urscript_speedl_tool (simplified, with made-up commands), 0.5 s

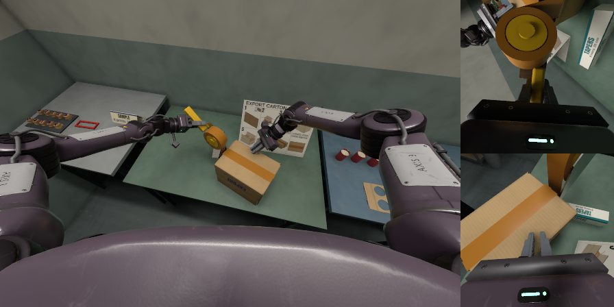R 117 638 424, -63 76 -18, -28 0 96, 11. L -134 555 521, 84 37 40, -52 78 35, 22. Base. Camera 847, 0 84 54, 100 0 0

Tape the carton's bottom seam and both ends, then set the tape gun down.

right: speedl(in_tool([0.000, -0.001, 0.000, 0.00, 0.00, 0.00]), a=5)
right: rq_move(229)
left: speedl(in_tool([0.023, -0.106, 0.015, -0.35, 0.00, 0.47]), a=5)
left: rq_move(254)
set_base([0.000, 0.000, 0.000])
